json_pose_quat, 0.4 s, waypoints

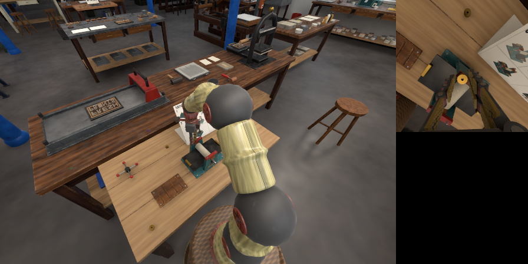R 585 -104 156, 0 -1 -100, 79 -61 0, 33. Base. Head -29 48. Camera 47 153 906, 58 -32 -75, -48 -88 0
{"arm": {"position": [0.585, -0.104, 0.156], "rotation": [0.002, 0.897, 0.443, -0.002], "gripper": 0.033}, "base": [0.000, 0.000, 0.000], "head": [-0.500, 0.842]}

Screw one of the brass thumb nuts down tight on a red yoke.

{"arm": {"position": [0.584, -0.104, 0.156], "rotation": [0.003, 0.620, 0.785, -0.002]}}
